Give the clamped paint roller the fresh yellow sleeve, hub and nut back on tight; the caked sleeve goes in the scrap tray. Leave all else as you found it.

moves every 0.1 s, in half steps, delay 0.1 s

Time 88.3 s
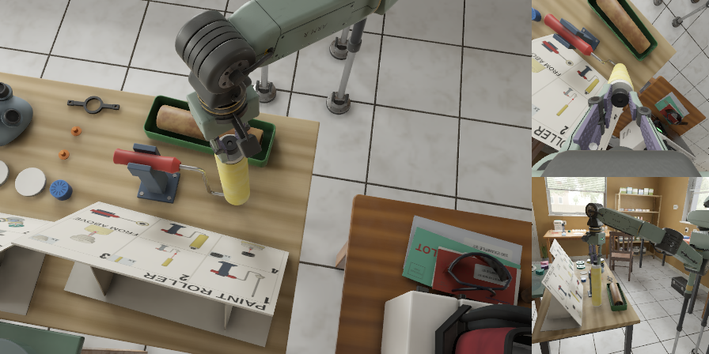C571 R486684324500600500598500520026e550651381

R499500502500614500500
R499500502500616500500
R499500502500612500500
R499500502502614501500
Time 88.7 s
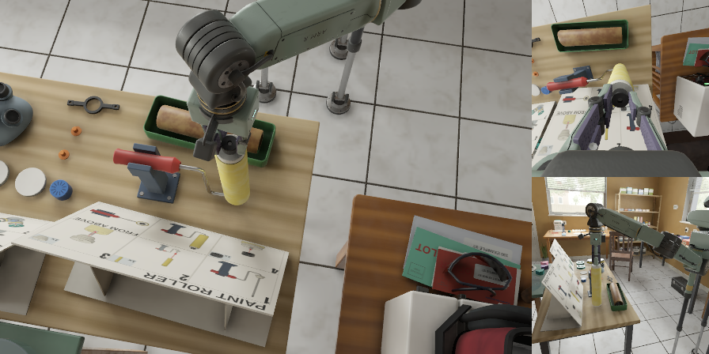C571 R487684323500600500586500449026e550654380

R499500502502614501500
R499500502500616500500
R499500502500616500500
R499500502502614501500
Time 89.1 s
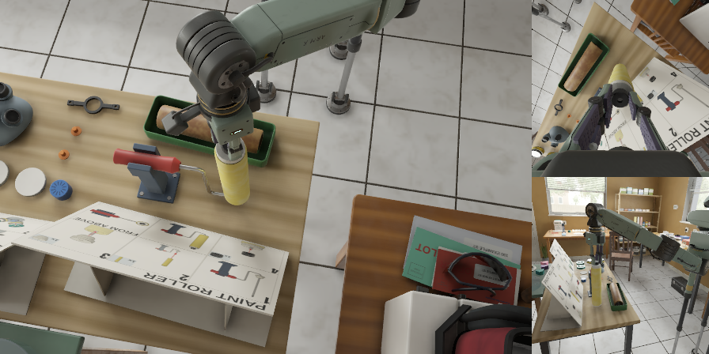C571 R487684323500600500520500402026e550657379

R498500503500612500500
R498500503500616500500
R498500503501616498500e499496502
R500500504501616498500
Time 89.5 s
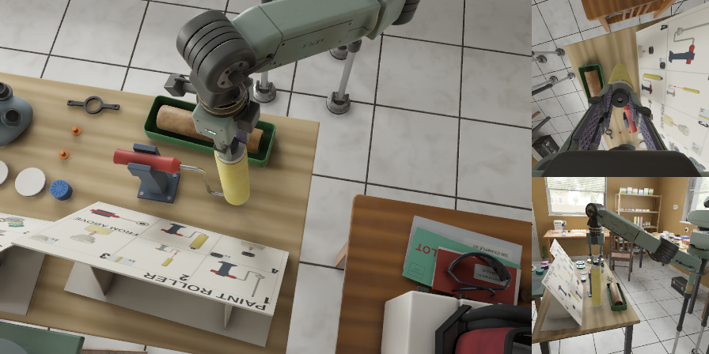C571 R486684323500600499433500425026e549658378

R501500503500616500500
R501500503503614499500
R501500503501616498500e499496502
R501500503500614500500e504490505
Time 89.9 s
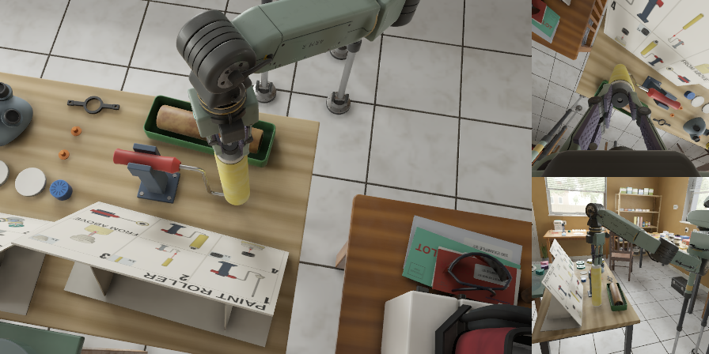C571 R486684323500600500401500490026e549658378

R501500503501614498500
R501500503501608498510
R501500503501570498500
R502500501500534500500
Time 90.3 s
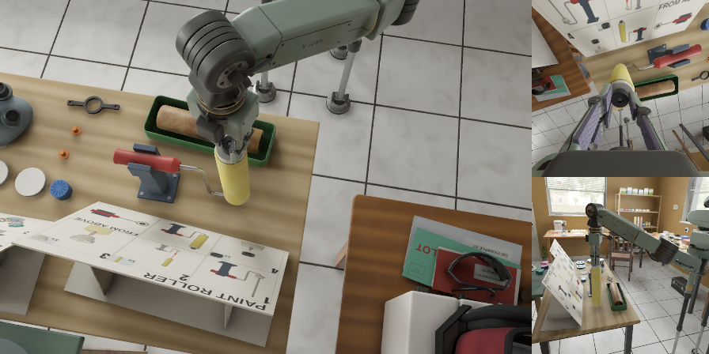C571 R486684324500600500422500563030e549659378

hold
hold
hold
R500500500500456500500
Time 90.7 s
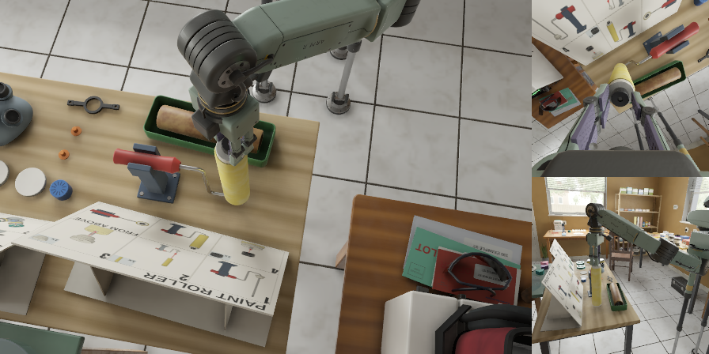C571 R487684324500600500427500569036e549659378

R500500500500414500500
R500500500500396500500
R500500500500394500500
R500500500500394500500
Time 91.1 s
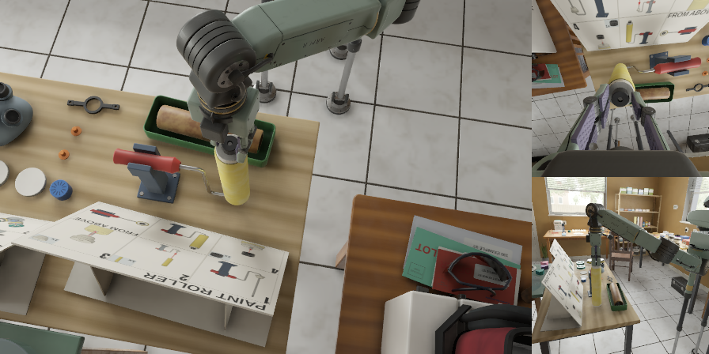C571 R486684324500600500401500516036e550657378

R500500500500394500500
R500500500500394500500
R500500500500394500500
R500500500500394500500
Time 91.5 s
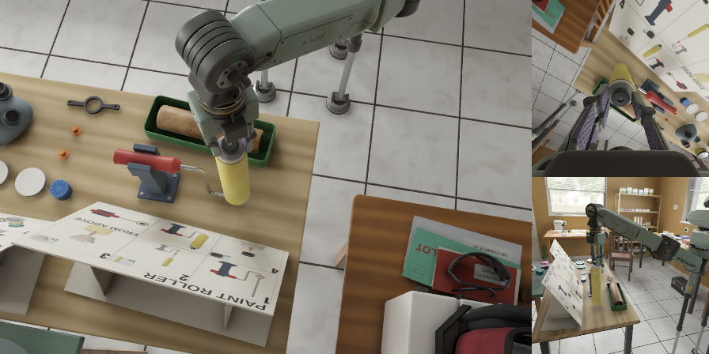C571 R486684324500600500419500442036e550654380

R500500500500396500500
R500500500499394502500
R500500500499396502500
R500498500500394500500e500478512
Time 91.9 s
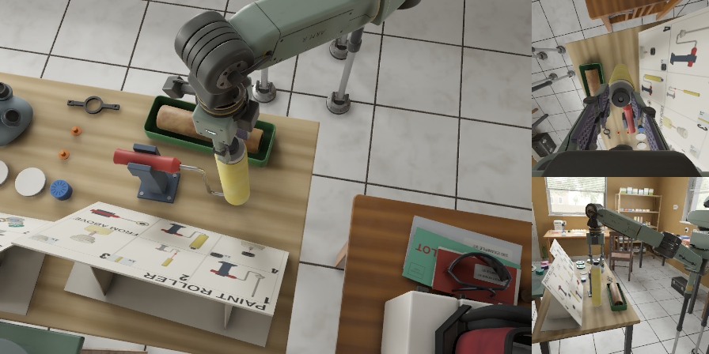C571 R486684324500600500482500402036e550652381

R500500500500392500500
R500500500500394500500
R500500500500396500500
R500498500500396500500e499498502
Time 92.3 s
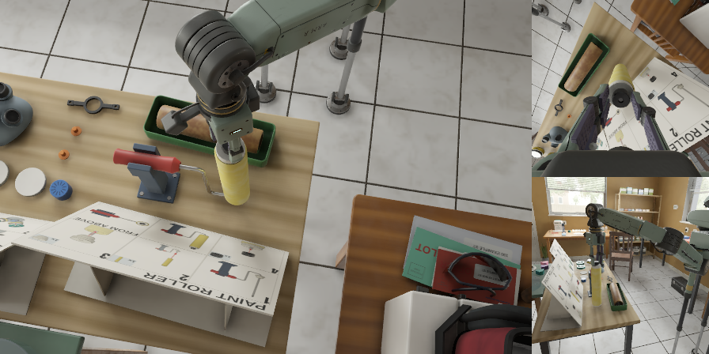C571 R486684324500600500557500418036e550647383

R500500500500394500500
R500502500500394500500
R500500500500394500500e501504498
R499498502500392500500
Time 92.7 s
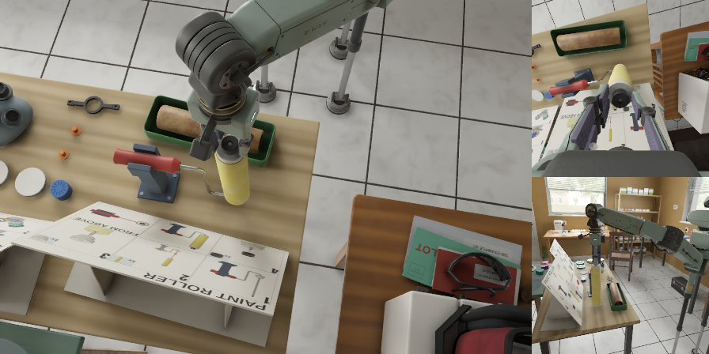C571 R486684324500600500598500481036e549647383

R500500500500396500500
R500500500500394500500e501502498
R500500500500396500500
R501502498500396500500e500502500
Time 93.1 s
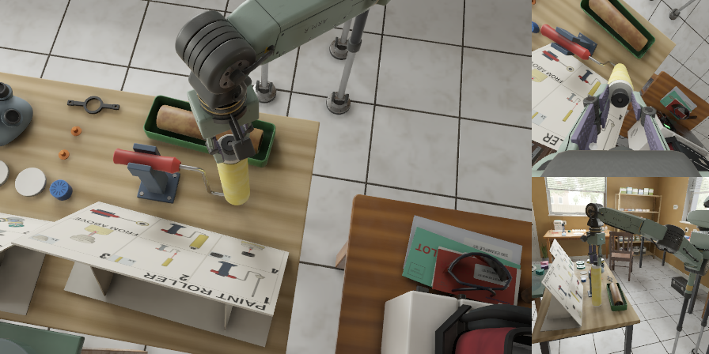C571 R486684324500600500583500555036e550647383

R500500500500394500500e501506498
R500498500500394500500
R500500500500400500478
R500500500500436500500
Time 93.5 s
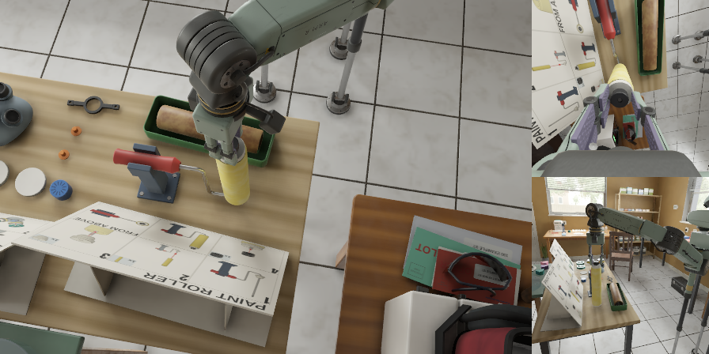C571 R486684324500600500522500598036e550646384

R500500500500478500500
R500500500500538500500
R499500502500586500500
R499500502500610500500
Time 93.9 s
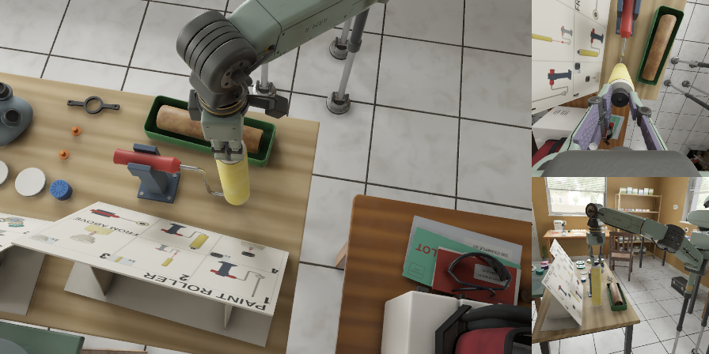C571 R486684323500600500522500598026e550647383

R499500502500614500500
R499500502500616500500
R499500502500614500500
R499500502500614500500
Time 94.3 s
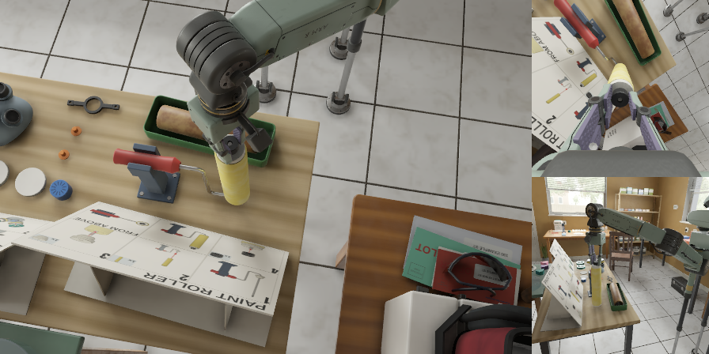C571 R486684323500600500587500550026e550651381

R499500502500616500500
R499500502500614500500
R499500502500616500500
R499500502500614500500
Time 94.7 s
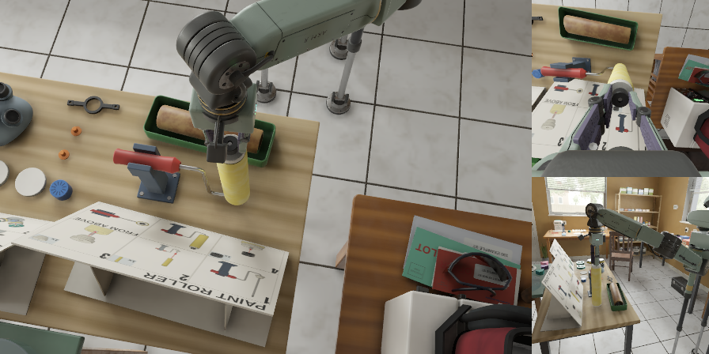C571 R486684323500600500595500469026e550654380

R499500502500616500500
R499500502500614500500
R501500503500614500500
R501500503500616500500
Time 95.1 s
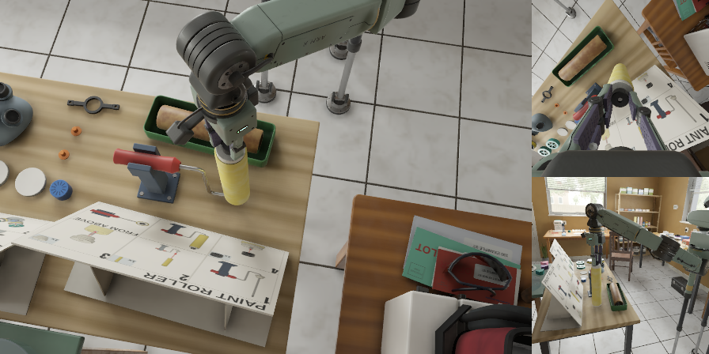C571 R486684323500600500531500405025e550657379

R501500503500614500500
R501500503500614500500e501502498
R501500503500614500500
R501500503500614500500
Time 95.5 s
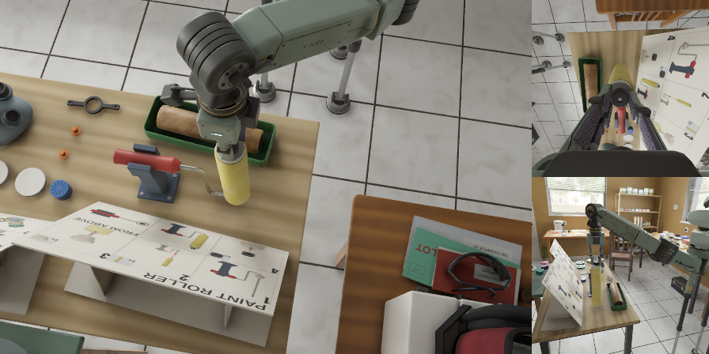C571 R486684323500600500459500409025e549658378

R501500503500616500500
R501500503500616500500e502500501
R501500503500612500500e503486506
R501500503500612500500
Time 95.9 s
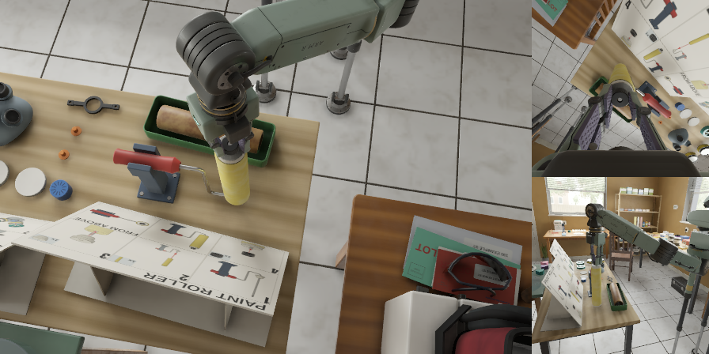C571 R486684323500600500405500469026e549658378

R501500503500616500500
R501500503500616500500
R501500503500610500510
R502500501500574500500
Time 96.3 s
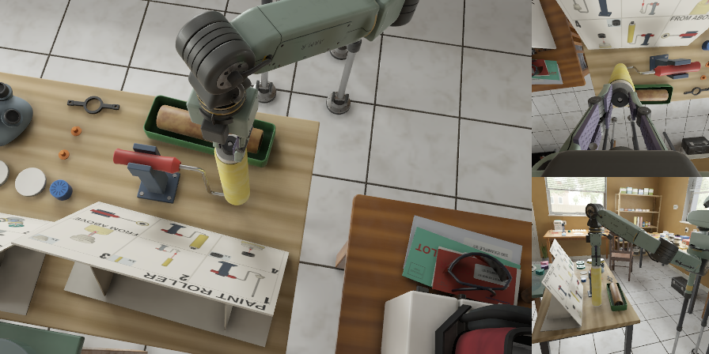C571 R486684324500600500418500557027e549659377

R500500500500532500500
hold
hold
hold
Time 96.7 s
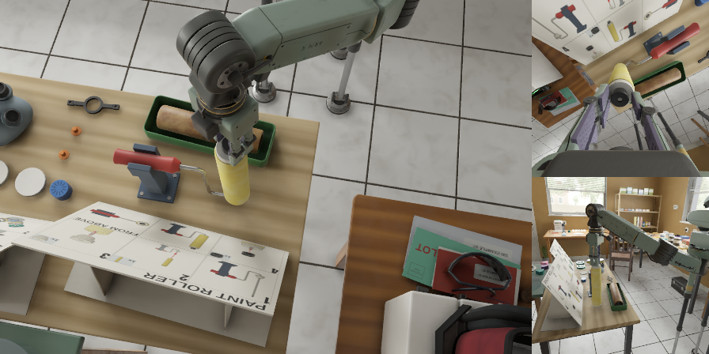C571 R486684324500600500427500568036e549660377

R500500500500458500500
R500500500500416500500
R500500500500396500500
R500500500500396500500
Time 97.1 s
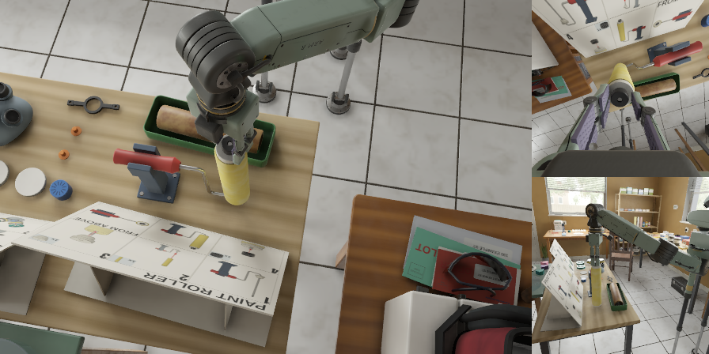C571 R486684324500600500406500535036e549658378

R500500500500394500500
R500500500500394500500
R500500500500396500500
R500500500500394500500
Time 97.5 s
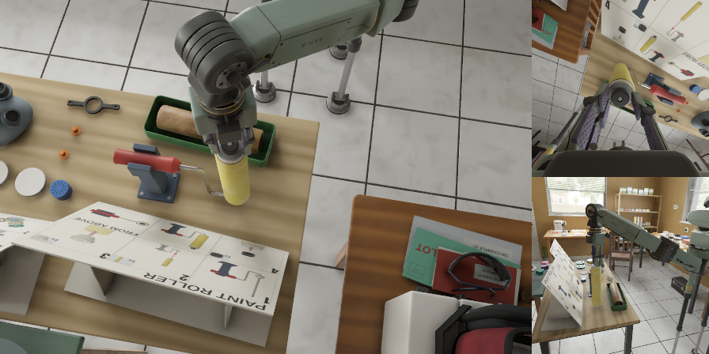C571 R486684324501600500412501452036e549656379

R501500498499394502500
R503498499499396502500
R502500501500394500500
R500500500500396500500
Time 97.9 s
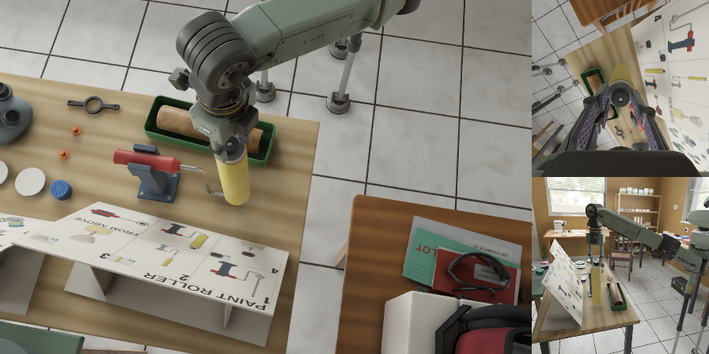C571 R487684324500600500462500408036e550653380

R498500499500396500500
R500500500500394500500
R499500502500394500500
R500500500500396500500
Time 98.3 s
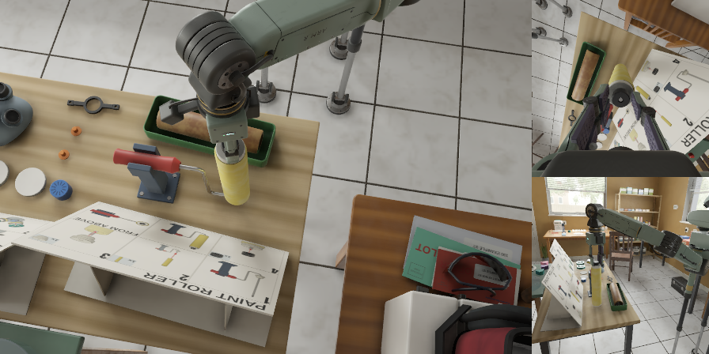C571 R486684324500600500537500407036e550650382

R500500500500396500500
R500500500500396500500
R500500500500396500500e501494503
R500498500500396500500
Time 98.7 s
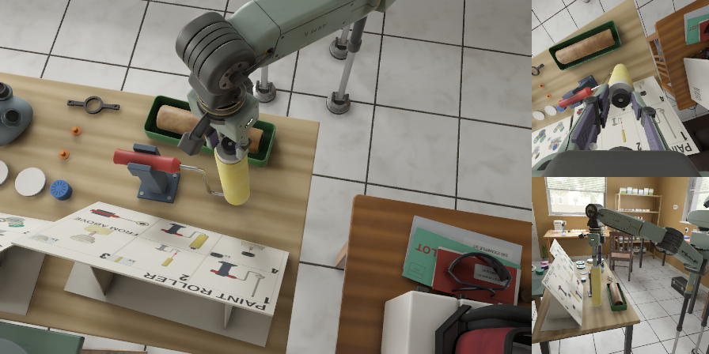C571 R486684324500600500595500468036e550648383

R500500500500398500500
R500500500500394500500e501504498
R500500500500396500500
R500502500500402500478
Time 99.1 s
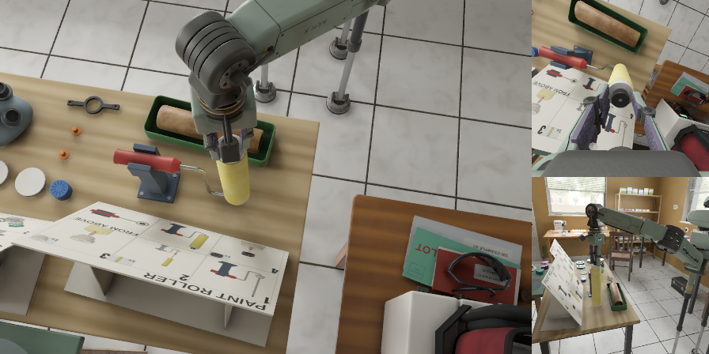C571 R486684324500600500594500533036e550647383

R500500500500434500500
R500498500500478500500
R500500500500534500500
R500500500500580500500
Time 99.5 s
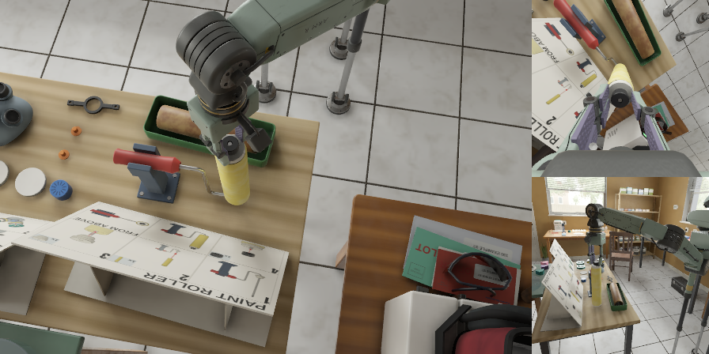C571 R486684324500600500577500563036e550646384

R500500500500602500500
R500500500500606500500
R500502500500604500500
R500502500500606500500
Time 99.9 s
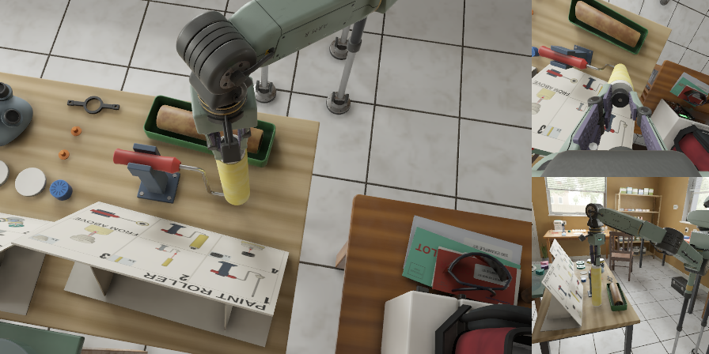C571 R486684324500600500600500496026e550650382

R500502500500606500500
R500502500500606500500
R499502502500606500500
R499502502500606500500
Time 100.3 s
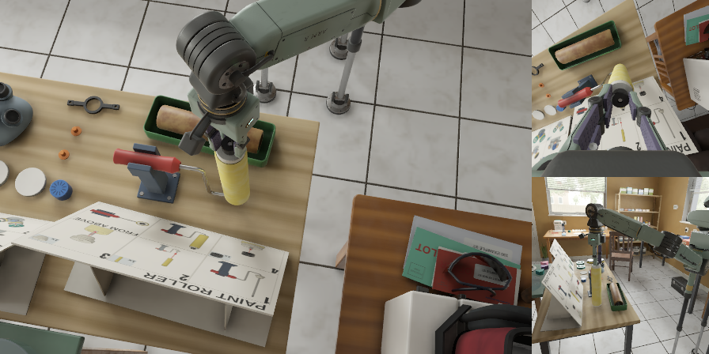C571 R487684323500600500569500427026e550653380

R499502502500606500500
R499502502500608500500
R499502502500608500500
R499502502500604500500
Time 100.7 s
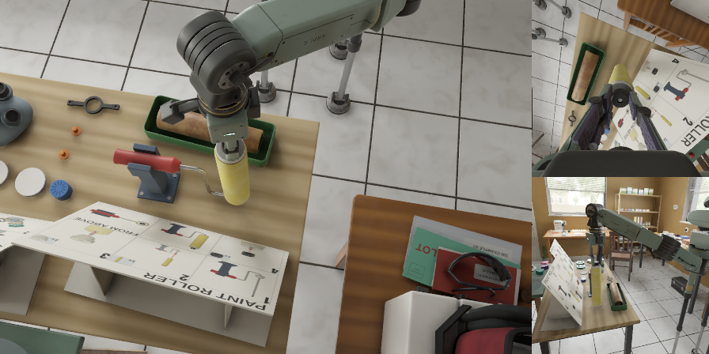C571 R487684323500600500498500400026e550656379

R498502503500606500500
R498502503500606500500
R498502503500606500500
R498502503500606500500e502496501
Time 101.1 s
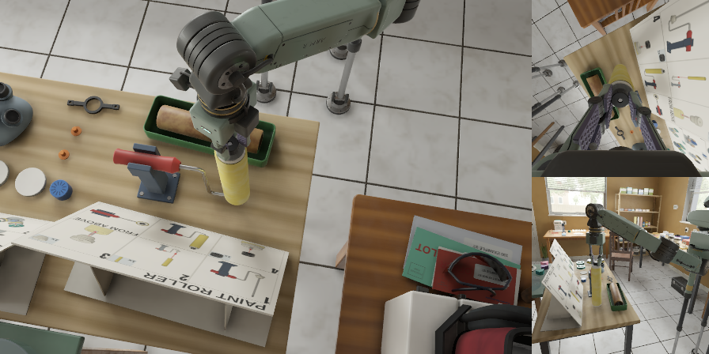C571 R487684323500600500429500429026e549658378

R500502504500606500500
R500502504500606500500
R500502504501606498500
R500502504503606499500
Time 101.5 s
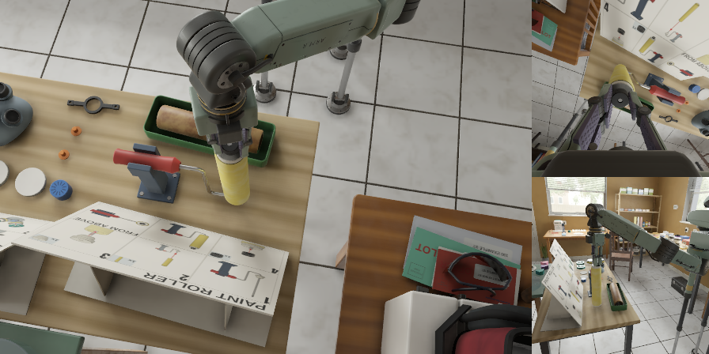C571 R486684323500600499400500500026e549659378

R500502504503604499500
R501502503501598498500
R501502503500564500500
R500502500500528500500
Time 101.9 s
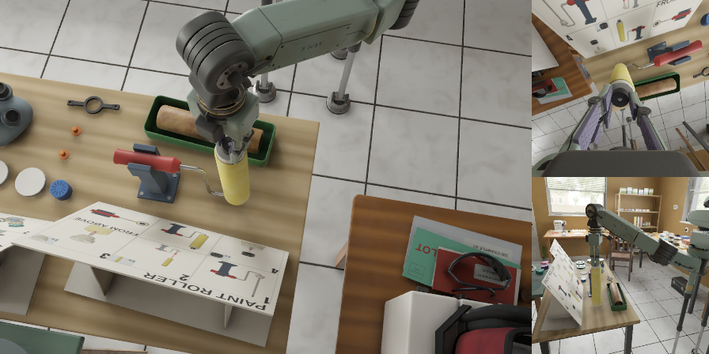C571 R486684324500600500423500564026e549660377

hold
hold
R500502500500502500516
hold
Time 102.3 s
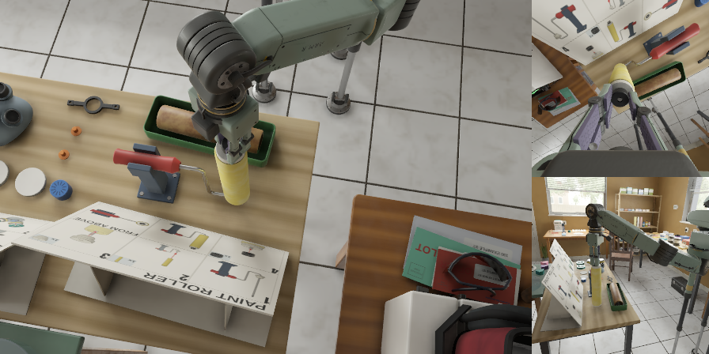C571 R486684324500600500427500568026e549660377

hold
hold
hold
hold
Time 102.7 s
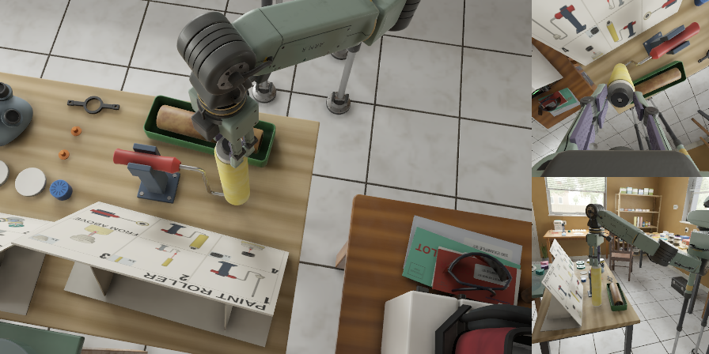C571 R486685324500600500427500569042e549661377

R500498500
R500494500
R501488503500500500540
R501476505500500500540
R502464508497500501540
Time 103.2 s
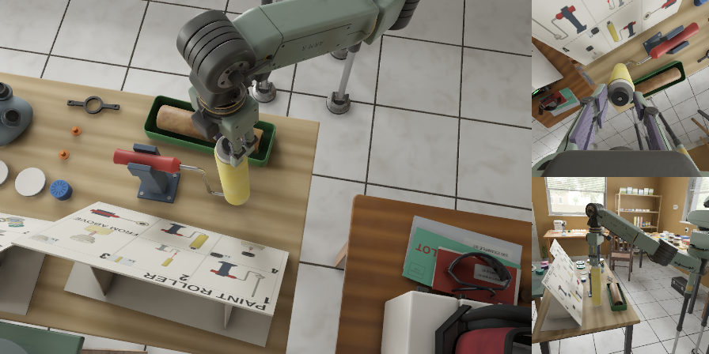C571 R486683324500600500427500569046e549659377

R505458519495500501540
R512460532489500503540
R519466548483500506540
R522474561476500509540
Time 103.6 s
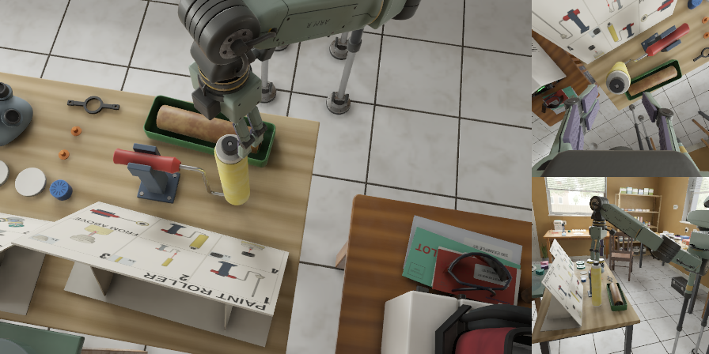C571 R488675329498600494427503569080e556655381

R525482570471500511536
R525486572471500511500
R524488567473500510500
R521490556479500509500
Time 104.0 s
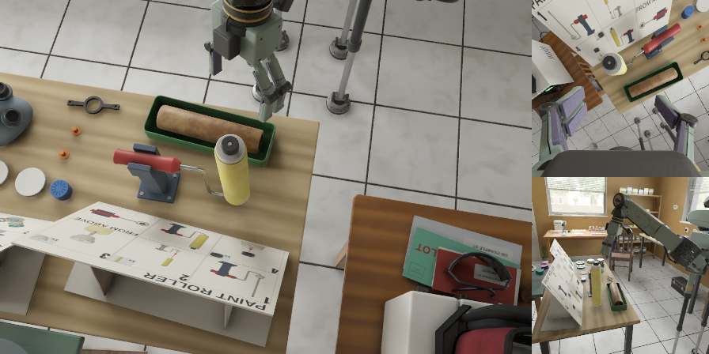C571 R493671344491596472427513567114e575656389

R513494537487500506500
R508498526494500503500
hold
R501500503500500500500
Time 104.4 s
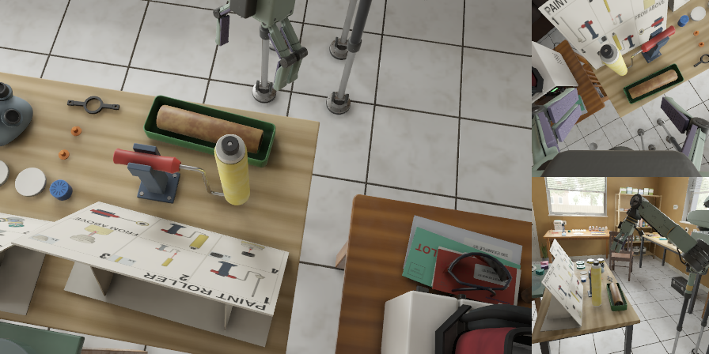C571 R496669351488592463426517565120e580656392

hold
hold
hold
hold
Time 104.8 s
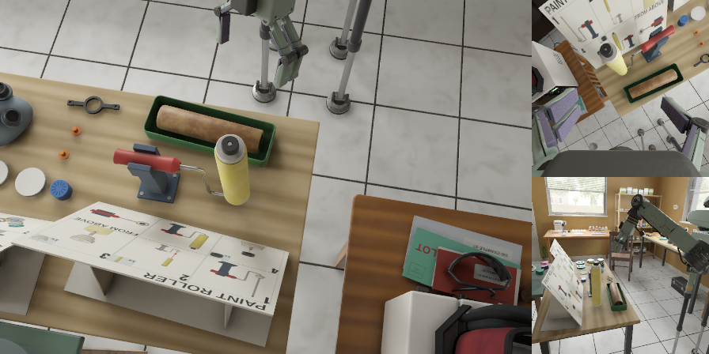C571 R496669351488592463426516565120e580656392

hold
hold
hold
hold
